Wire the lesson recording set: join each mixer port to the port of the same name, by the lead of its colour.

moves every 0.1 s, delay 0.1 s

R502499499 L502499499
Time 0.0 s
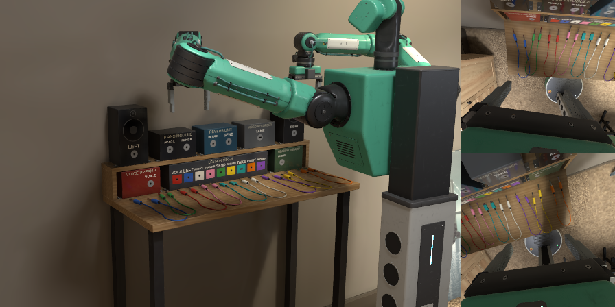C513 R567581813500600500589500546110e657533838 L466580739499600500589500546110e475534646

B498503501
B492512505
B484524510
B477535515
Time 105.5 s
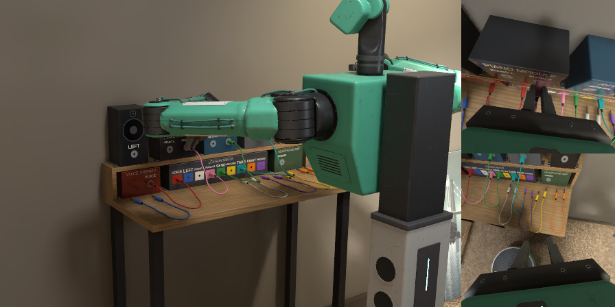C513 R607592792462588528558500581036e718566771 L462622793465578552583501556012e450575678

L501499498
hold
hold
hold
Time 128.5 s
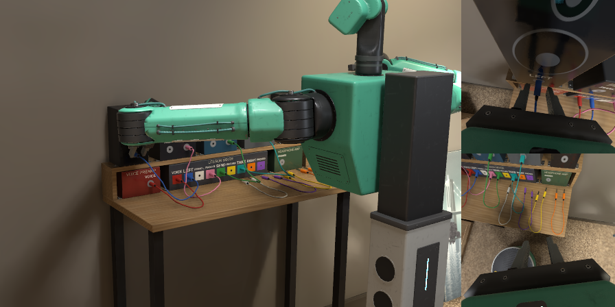C513 R606592792462588528558500581036e718566771 L419622763464577553583500556034e440573641

L526475486501501500500
L538480493e500492499
Re498500502 L545488505e500494513
L549497514499501500500e501498524
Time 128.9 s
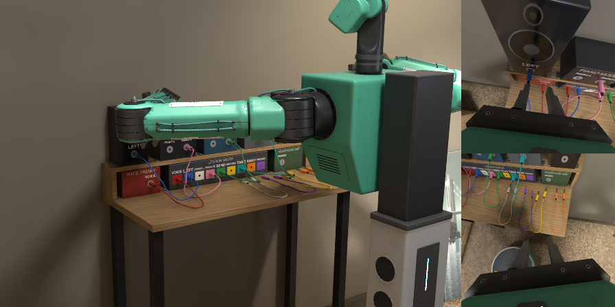C513 R606592792462588528558499581036e718565771 L432612759464576554583500556034e439570637

L550501516e502503528
L550499516500501500500e503499530
L550500515
L550500515500501500500
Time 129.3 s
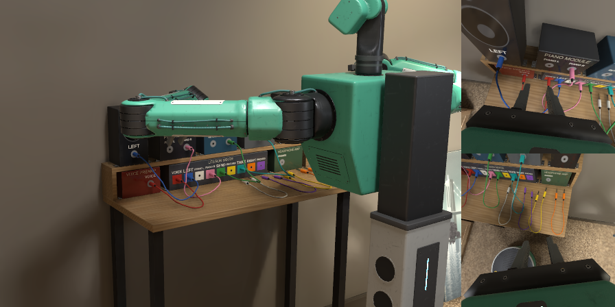C513 R606592792462588528558500581036e718566771 L454612766465576554584500554034e440569648

L550500516
L550500516500501500500
L549500515e513499540
L549500515500501500500e516498542
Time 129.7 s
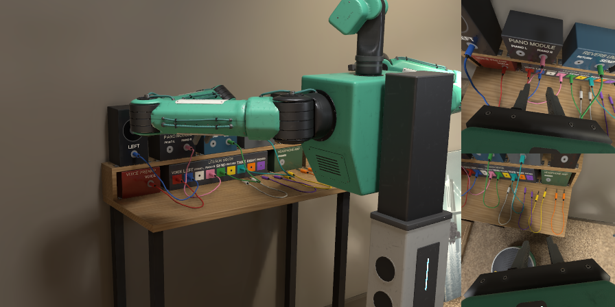C513 R606592792462588528558500581036e718566771 L476613774466577554585500553034e444571664

L549500515e518500542
L550500515500501500500e520501542
Re498501502 L550499516
L549500516500501500500
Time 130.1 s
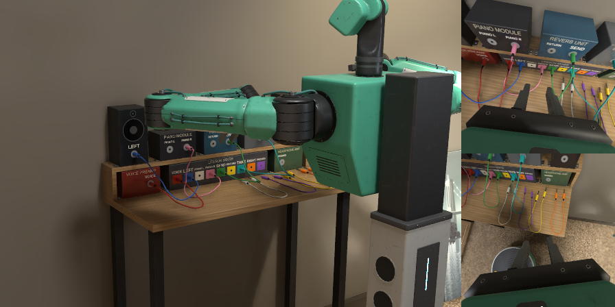C513 R607592792462588528558500581036e718566771 L498613781466576555585500552034e451570682

L549500515500502500500
L547502515
L537509520
L524521525
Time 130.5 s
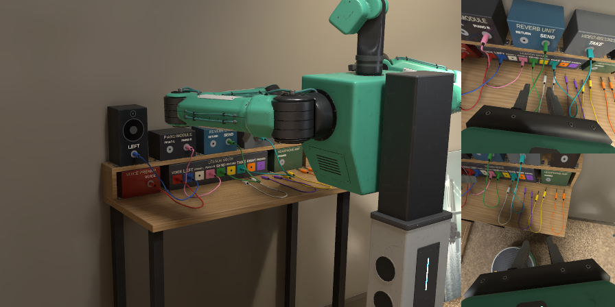C513 R607592792462588528558500581036e718566771 L519614789467577555586501551034e463571699

L504531527e516515515
L489536528
L482538528
L481537526
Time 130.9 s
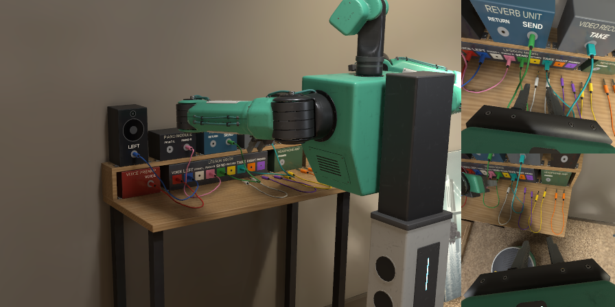C513 R607592793462588528558500581036e717566771 L520629802467577555586501551034e471578707

L484532522e508517503
L487525518e508511504
L493514509
L497505502
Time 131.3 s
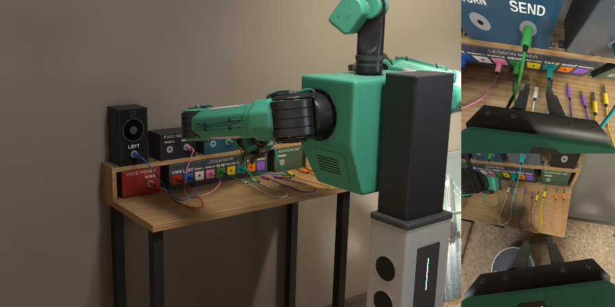C513 R607592792462588528558500581036e718566771 L514642811467577555586501551034e475585709

hold
L499499498
hold
hold
hold
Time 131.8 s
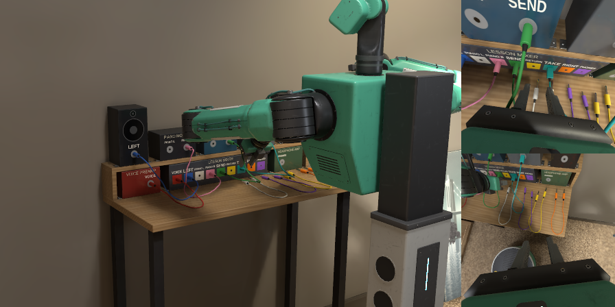C513 R607592792462588528558500581036e718566771 L514643812467577555586501551034e476586709

hold
L499499498
hold
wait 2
L500510499500501500500
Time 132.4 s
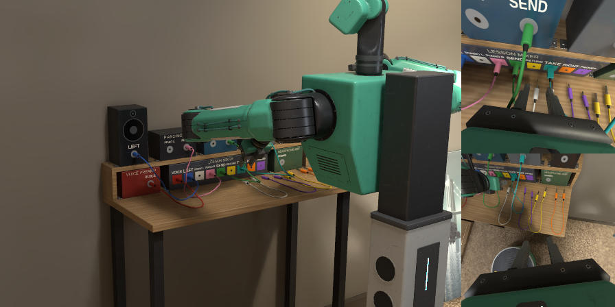C513 R607592792462588528558500581036e718566771 L514643812467577555586501551034e475586709

L500521499
L500528498
L500528499501501500500e505514500
L499525499
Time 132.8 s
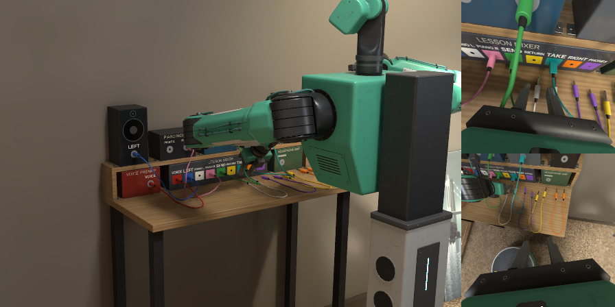C513 R607592792462588528558500581036e718566771 L514653811468577555587501550034e476590709

L500518498
L500510498
L499503499
hold
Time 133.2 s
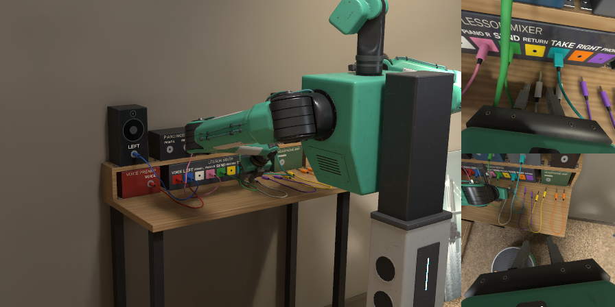C513 R607592792462588528558500581036e718566771 L514659812468576556587500549034e478595708

L500500498
hold
hold
L500499499500500500466
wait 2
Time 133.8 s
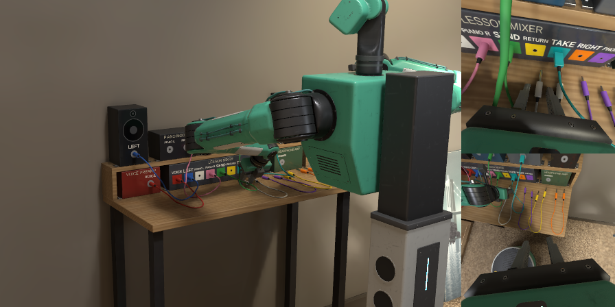C513 R607592792462588528558500581036e718566771 L514660811468576556587500549034e478595708

hold
hold
hold
L501498497
L506490488
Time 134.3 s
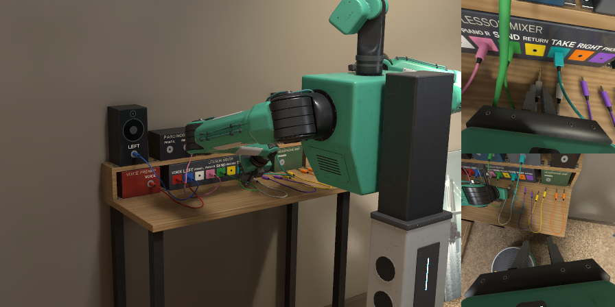C513 R607592792462588528558500581036e718566771 L514660811468576556587501549012e478595708

L511479479
L513467475e489484496
L513459475e489478497
L516460471499499500500e492482498
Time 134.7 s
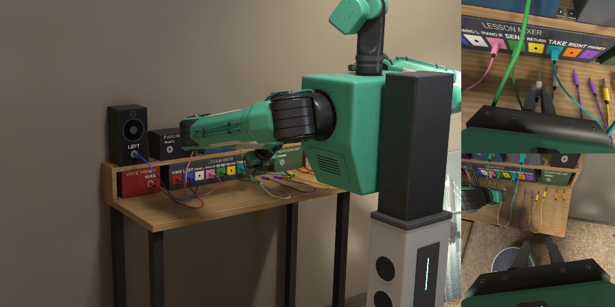C513 R607592792462588528558500581036e718566771 L519649803468576556587500549012e474591706

L520465466499498500500e493484498
L519470461500497500500
L515473458500497500500
L500478456
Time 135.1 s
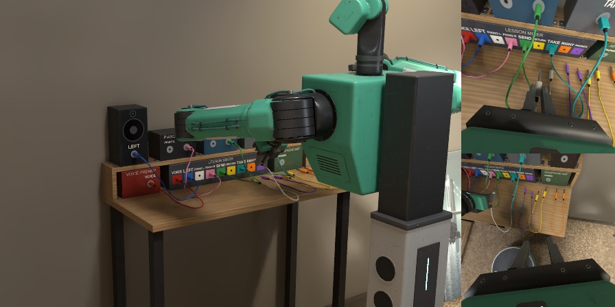C513 R607592793462588528558500581036e718566771 L527635788467577555585500552012e470584705

L484483456e476491475
L473488457e471489467
L467490458e470491461
L463491462e470491456
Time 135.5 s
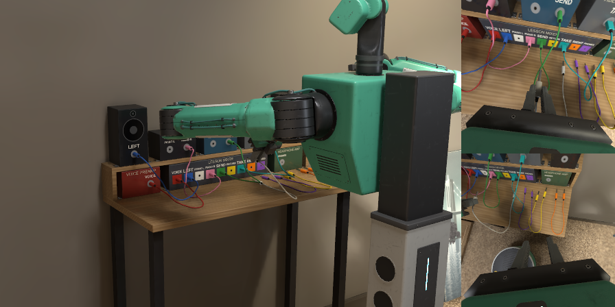C513 R606592792462588528558500581036e718566771 L519628769466577555585500552012e460580694

L460490466
L458489468
L458489469e478489447
L457489470e481489444
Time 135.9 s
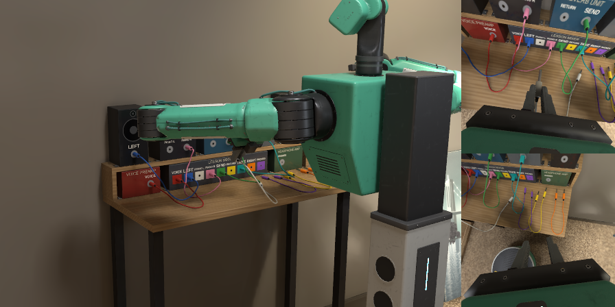C513 R607592792462588528558500581036e718566771 L502624755466577555585500553012e447577673

L459487470e484490442
L466483468e489487446
L473479471
L475482496500498500500
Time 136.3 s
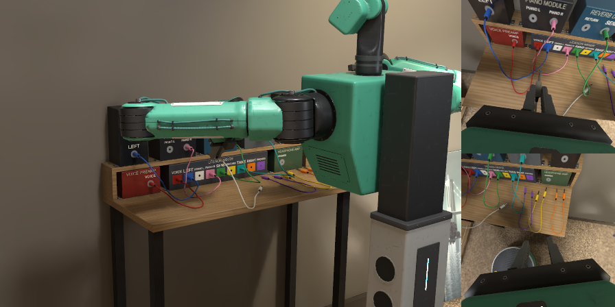C513 R606592792462588528558500581036e718566771 L485617742466577555585500553012e440571648

L473489524
L471495539499498500500
L470501541499498500500e502497522
L472509538500498500500
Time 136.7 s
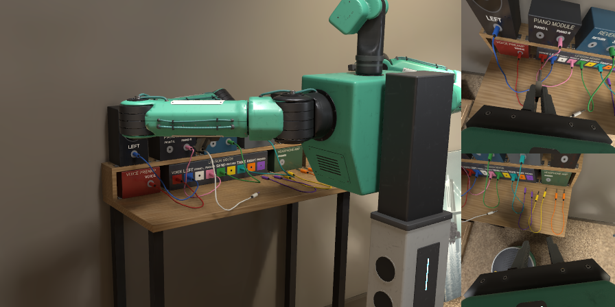C513 R606592793462588528558500581036e718566771 L473614752465577553583500555012e440569645

L475516534
L481521526
L487522517
L493514509
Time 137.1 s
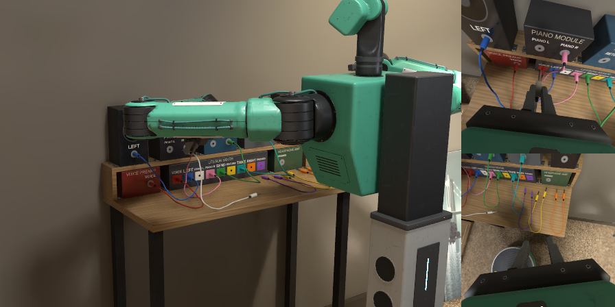C513 R606592792462588528558500581036e718566771 L463621766464577552583500556012e441572654

hold
L500500499
L500500499
hold
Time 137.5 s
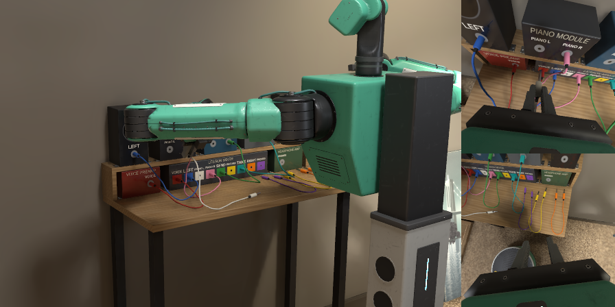C513 R607592792462588528558500581036e718566771 L462624768464577552583500556012e442574655

hold
L500499499
hold
L499498500
L491497506
L483495513501500500500e501497505
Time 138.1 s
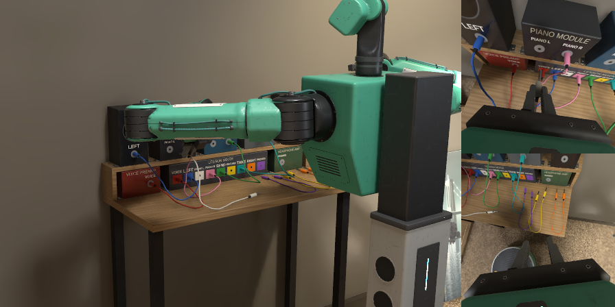C513 R607592792462588528558500581036e718566771 L461624768464577552583501556012e442574656

L481495516e502495509
L483496515501500500500
L488498512
L493498508
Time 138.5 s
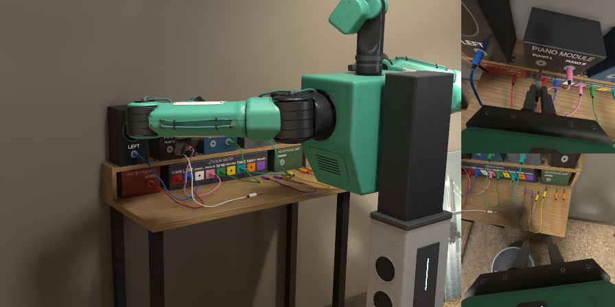C513 R606592792462588528558500581036e718566771 L454623775464577553583500556012e442572659

L496498506
L497498504
L498499502
hold
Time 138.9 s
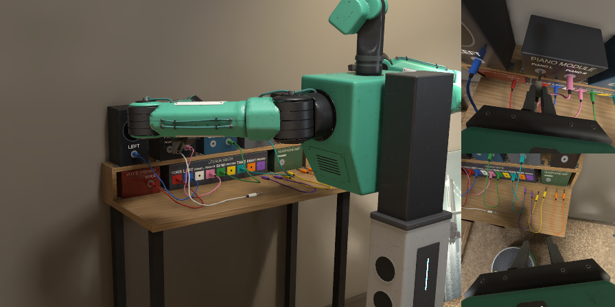C513 R607592792462588528558500581036e718566771 L451622778464577553583500556012e443573661

hold
hold
L499499501
L497499504
L496499505
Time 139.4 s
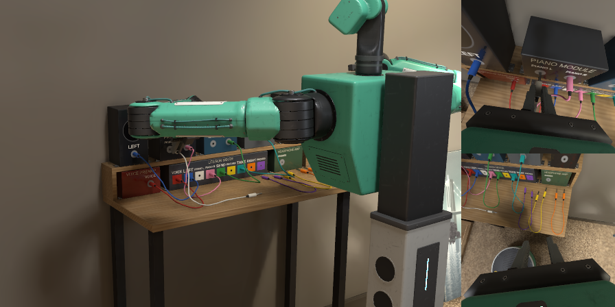C513 R607592792462588528558500581036e718566771 L451622779464577553583500556012e443573661

L495499506
L494499507
L494499507
L494499508
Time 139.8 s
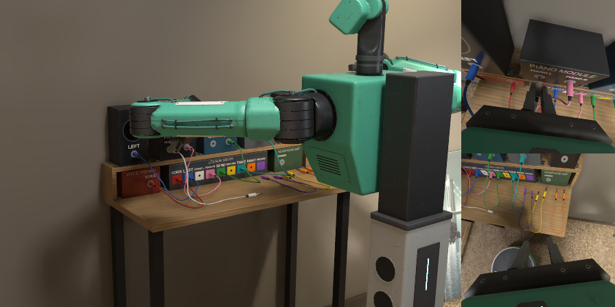C513 R607592792462588528558500581036e718566771 L449622781464577553583500556012e444573663

L492499510
L491499512
L489499514
hold
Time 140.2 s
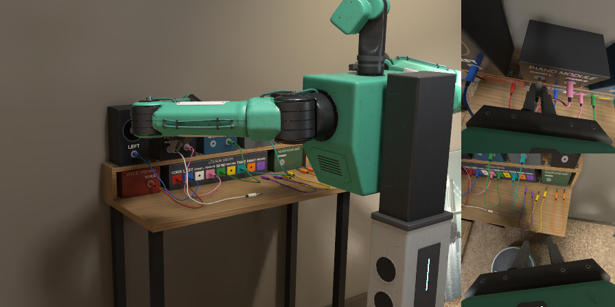C513 R607592791462588528558499581036e717566771 L449622781465578551583500556012e444573665

hold
hold
hold
L498498502
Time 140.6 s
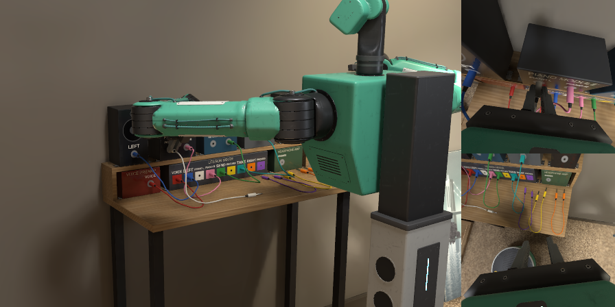C513 R607592792462588528558500581036e718566771 L447623784465578551583500556012e445573666

L501498499
L502498498e499499497
Le500498500
hold
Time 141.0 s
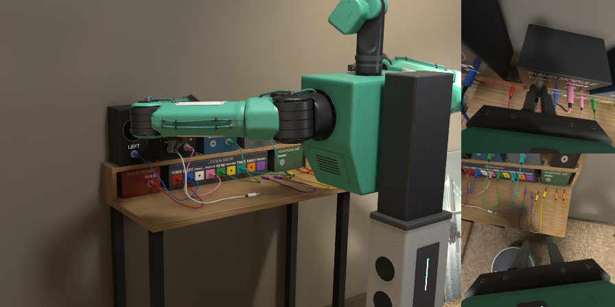C513 R606592793462588528558500581036e718566771 L447623784464577553583500556012e444573665

hold
L501498498
hold
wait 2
L501498498500500500522
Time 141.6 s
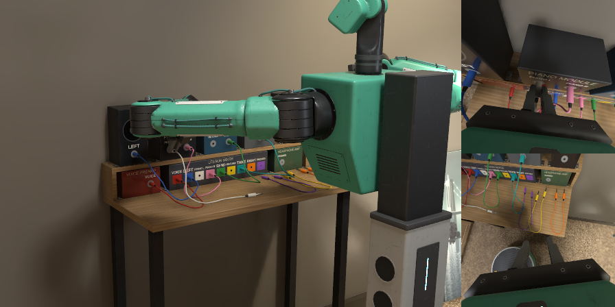C513 R606592792462588528558500581036e718565771 L447623784464577553583500556012e444573665

hold
hold
hold
hold
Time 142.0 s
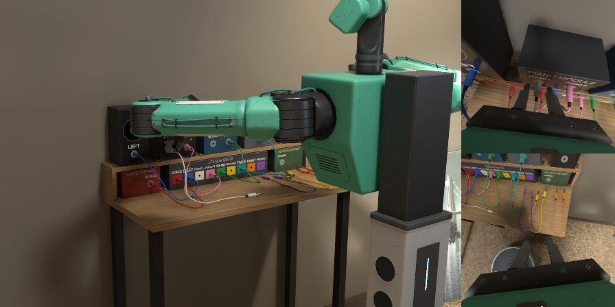C513 R607592792462588528558500581036e718565771 L448622783464577553583500556034e444573665

L505490492
L512478482501501500500
L521474473501507500500
L529478465500514500500e492489468
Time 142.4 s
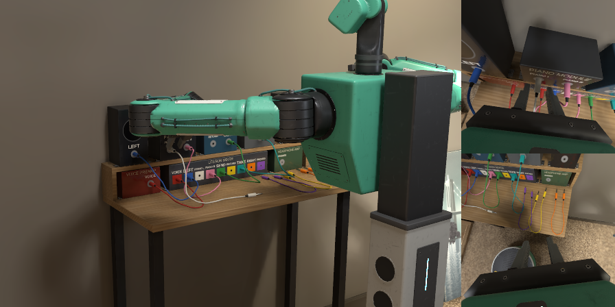C513 R606592793462588528558500581036e718565771 L450618780464576554583500556034e443571662

L534487462499521500500
L538496461499527500500
L541502462500530500500
L543504464500532499500e498499463
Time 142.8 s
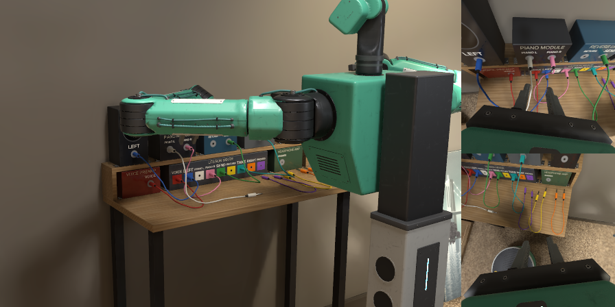C513 R607592792462588528558500581036e718566771 L464612765481576562596501529034e440568645

L544509474499533499500
L544514485499532500500
L545522498499532500500
L544526509500532499500
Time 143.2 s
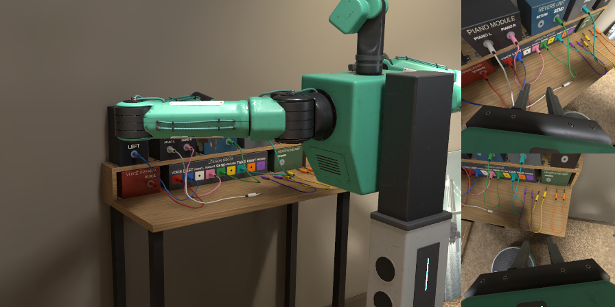C513 R607592792462588528558500581036e718565771 L483616753511577563598501482034e439569634

L543530516500532499500e503513537
L541530520500531500500
L540530521500530500500
L539530520500529499500
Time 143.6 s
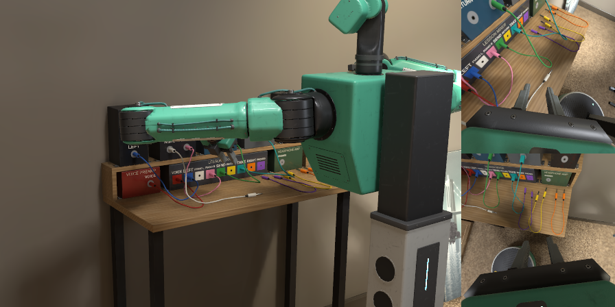C513 R606592792462588528558500581036e718565771 L502628760539577551579500439034e441575649

L533526517500526500500
L527522513501521500500
L517513508501513500500
L505505501
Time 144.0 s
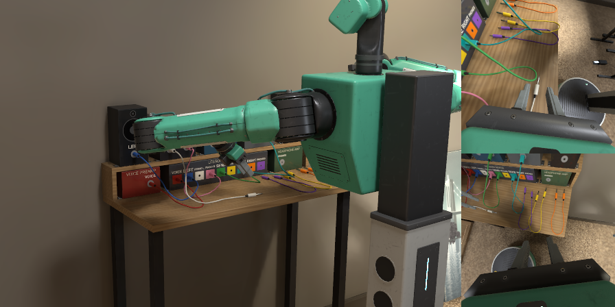C513 R607592793462588528558500581036e718565771 L517641768556577532550500413034e447586667

L500500498e500498501
L499500498e500497501
hold
hold
